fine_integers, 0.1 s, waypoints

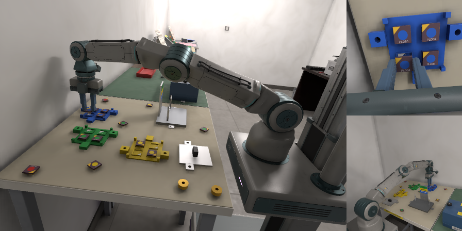R 764 -85 37, -1 0 -100, -100 1 1, 27. Camera 402 645 393, 2 -90 -43, -99 -7 10
76376,-8548,3749,22019,-22340,-46,2709

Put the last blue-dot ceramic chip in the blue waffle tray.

76347,-8456,3916,22092,-22282,-3,2313
